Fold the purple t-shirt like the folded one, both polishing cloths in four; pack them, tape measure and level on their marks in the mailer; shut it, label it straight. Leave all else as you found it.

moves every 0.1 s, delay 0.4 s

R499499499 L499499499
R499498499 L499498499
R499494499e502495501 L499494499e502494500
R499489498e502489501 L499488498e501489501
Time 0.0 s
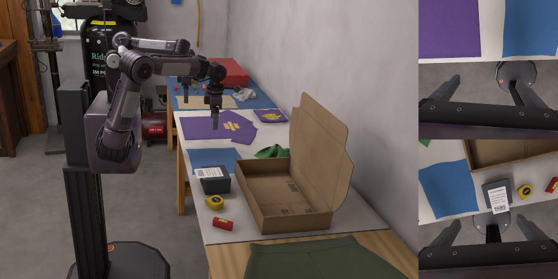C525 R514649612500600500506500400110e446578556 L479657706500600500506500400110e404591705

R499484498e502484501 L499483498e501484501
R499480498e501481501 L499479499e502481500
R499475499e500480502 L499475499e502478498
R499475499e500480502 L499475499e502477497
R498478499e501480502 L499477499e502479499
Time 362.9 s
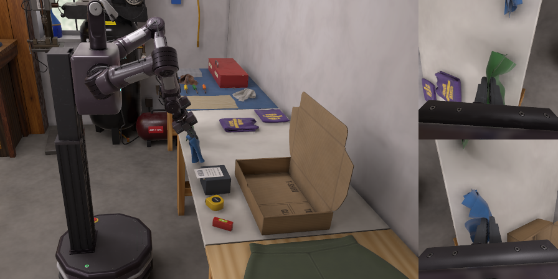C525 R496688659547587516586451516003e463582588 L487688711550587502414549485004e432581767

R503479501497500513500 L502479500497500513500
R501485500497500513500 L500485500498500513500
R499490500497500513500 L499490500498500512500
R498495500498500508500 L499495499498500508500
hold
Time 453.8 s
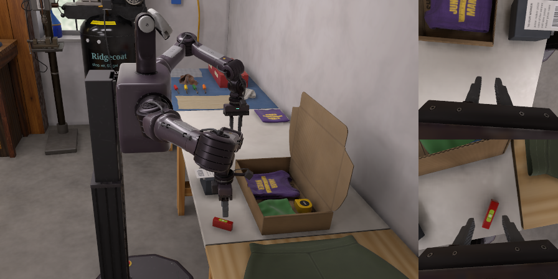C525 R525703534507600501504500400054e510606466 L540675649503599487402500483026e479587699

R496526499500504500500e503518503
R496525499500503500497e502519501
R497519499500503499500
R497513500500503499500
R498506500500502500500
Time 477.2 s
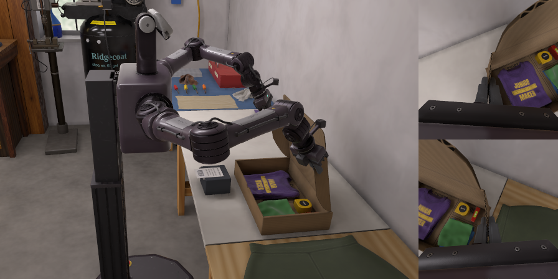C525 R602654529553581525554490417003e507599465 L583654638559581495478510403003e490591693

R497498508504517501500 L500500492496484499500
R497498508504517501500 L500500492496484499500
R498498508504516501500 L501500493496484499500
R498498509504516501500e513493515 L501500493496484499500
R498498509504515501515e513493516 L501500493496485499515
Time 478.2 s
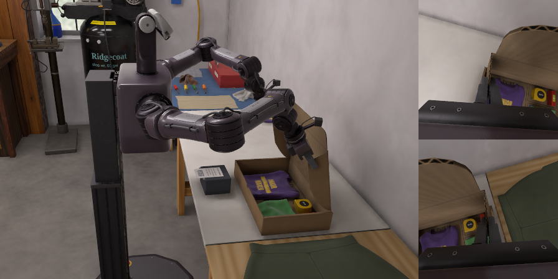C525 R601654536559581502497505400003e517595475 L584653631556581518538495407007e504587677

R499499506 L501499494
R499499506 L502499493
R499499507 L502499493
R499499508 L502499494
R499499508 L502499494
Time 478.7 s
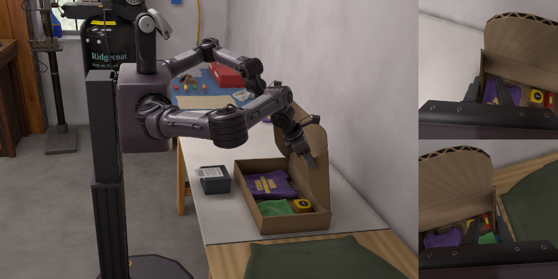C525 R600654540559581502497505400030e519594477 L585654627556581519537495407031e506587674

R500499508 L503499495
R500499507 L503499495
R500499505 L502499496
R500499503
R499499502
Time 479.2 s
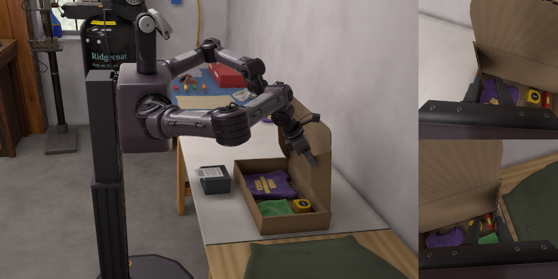C525 R601653543559581502497505400030e521593480 L587653624556581518537495407030e507587671

L499500500
hold
hold
hold
R498499501500500500506 L499500500500500500506
L498500500
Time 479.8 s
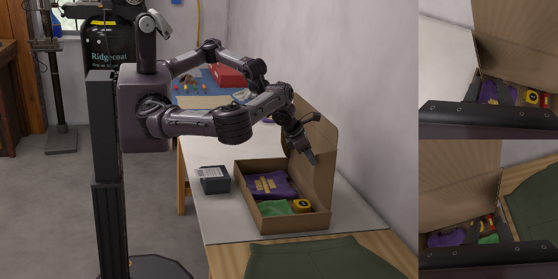C525 R602653544559581502497505400030e521593481 L588653623556581518537495407030e508587670

R497500500500500500516 L496500500500500500516
R496500499 L495500501
R495500498500500500526 L495501502500501500524
R496500497 L495501503
R497500496500499500512 L495501504499500500509
R499499495 L496500505
R500499495500500500506 L497499506500500500506
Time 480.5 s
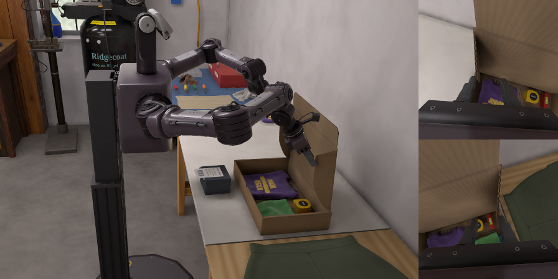C525 R601653544559581502497505400054e521593480 L587653623556581518537495407057e508587671

R501499495 L498499506
R501499496 L499499506
hold
hold
hold
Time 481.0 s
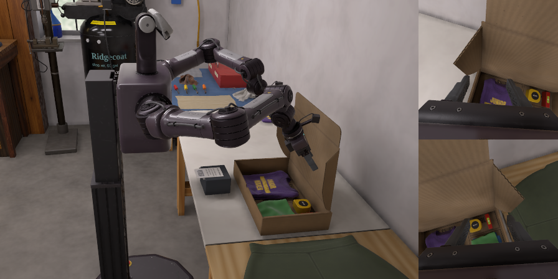C525 R601653541559581502497505400072e519594478 L586653626556581518537495407072e506588673

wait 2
R499498501 L499498501
hold
L498499501
R499499500
hold
R498499501500499500497 L498499500500501501497
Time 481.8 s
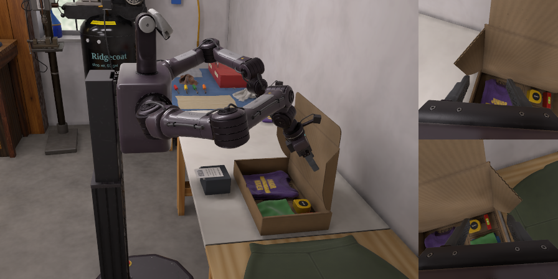C525 R601653541559581502497505400072e519594478 L586653627556581518537495407072e506588674

R496497501499495502500 L496498499500507502500
R493495502498491503495 L494495498501513503500
R489492502498489503500 L489492498501516504500e489497512
R485489502498488503495 L485490497500516504496e487495513
R482486503498488503500 L483488496500516504500
R482485504498489504496 L483487496501516504497
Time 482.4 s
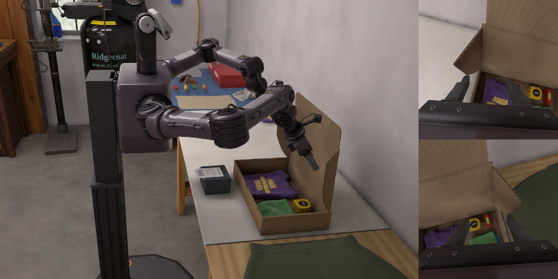C525 R600652541556583506505504400067e518594477 L585652626555582513527497404069e504588676

R483485504497489504500e497491500 L483487498501516504500
R485483505497488503497e496486501 L484488498501516504500
R487483506498488504500e496484503 L488488499501516504500e490492506
R490484506498488504500e498483506 L491489501501516504496e490488502
R494483506495487502500e499481510 L493490504503516504500e493489500
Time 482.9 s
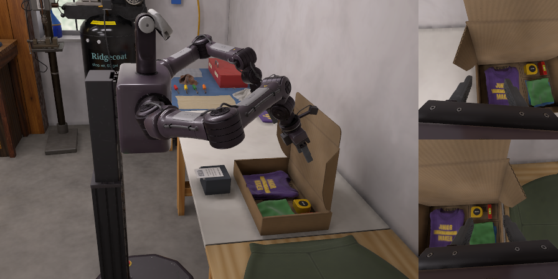C525 R592645543548586514527501404058e515591474 L577646625550586498496500400062e497585684

R497482507493486500495e500478514 L495492508506516503500e495489498
R499480509492485499500e500476516 L496493513508516502500
R499478510492484499500e500475519 L496492518508515502497
R500477511492484499500e499474521 L495492521507515502500e492491501
R502477512492485499495e499475524 L494493523508516502500e489487500
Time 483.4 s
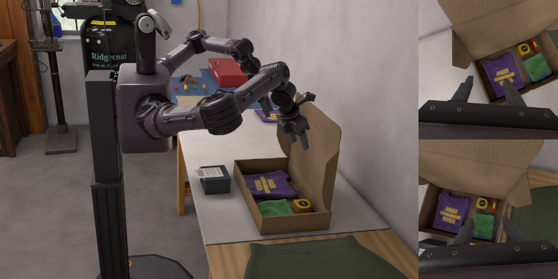C525 R588636546540590518550496413050e513581477 L572641626542590489466504406058e491580686

R502477512492485499500e501479525 L494493525508516502500e490490500
R503478511492484499500e502483525 L495493525508515502497
R504481511492484499500e500482526 L495494524508516502500
R505485510493485499495e498481527 L496496522508516502500
R506488508493485499500 L497497519508516502500
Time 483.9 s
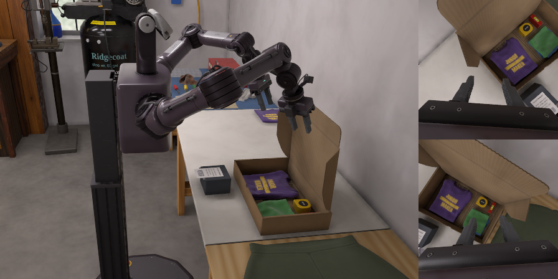C525 R589624552535592516573483434045e512568488 L571637638536593491439516422055e486574688

R506491507493484498500 L498498517507516502497e499494496
R508495507494485498500 L499500513506516500500e498495497
R511497507496486498500 L501501511505517499500e499499500
R514498508498487498500 L503503510503518499500e502501500
R517498509498487497500 L506505511503518499500
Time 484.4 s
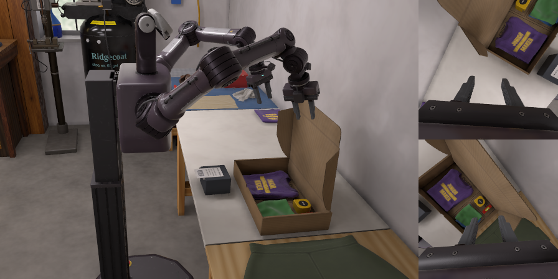C525 R593616557532594513589474462040e512559501 L570635650530595494418523448049e483571688

R519499508498487497500 L507507511503518499500
R519499508498487498500 L508508510503518499500
R517498507498486498500 L508508510504518499500
R514499506498486497500e511507520 L508508509503518499497
R510499504498487497500e509508515 L508508509503517499500
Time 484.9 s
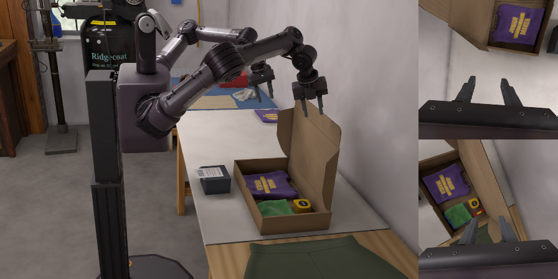C525 R602615562532593515594469488040e516559510 L573638656530595490406527480049e482572689

R506499503498488498500 L508507507504517499500e513507496
R502499500499492499500 L506507506504518499500
L505506505503518499500
R498500498 L503504502503518499500e512506495
L501502501503517499500e511506495
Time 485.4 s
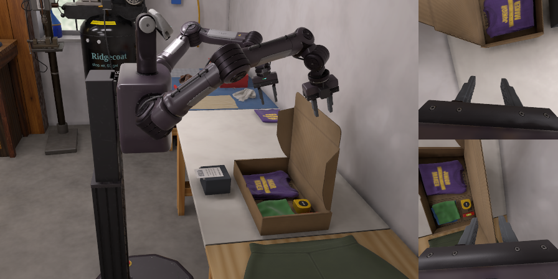C525 R610615565531593519593466514040e519562517 L579643661527595486405529514046e485574688

L500501500502510500500
hold
hold
hold
hold
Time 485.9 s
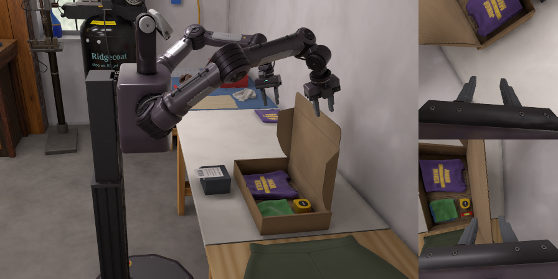C525 R610615565531593520593466517040e519562517 L581645663524596483415529543046e489576686

hold
R499500498 L499499498
hold
R498500498
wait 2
R500503500
R501507501
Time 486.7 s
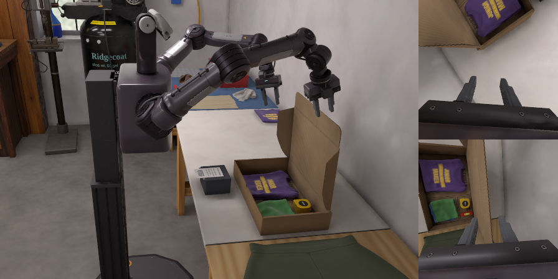C525 R610615565531593520593466517040e519562517 L581645662524596483414529543046e489576686

R502511502
R503514502e511513503
R504515503
R504516502
R503512502
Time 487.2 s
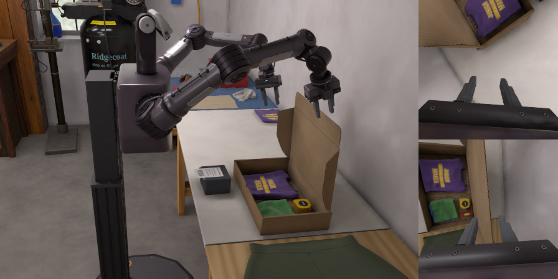C525 R611617565531593520593466517040e521563517 L581645662524596483414529543046e489576686

R499508500500500499494
R490504498
R482501495
R480500494
R481501495
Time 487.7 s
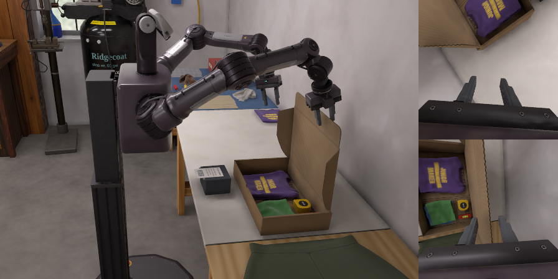C525 R614625567531593520593466517040e524567517 L581645662523596483414529543046e489575686

R481503495500500501495
R480504495
R480504495500500500495
R480504495
R482504495500500500495
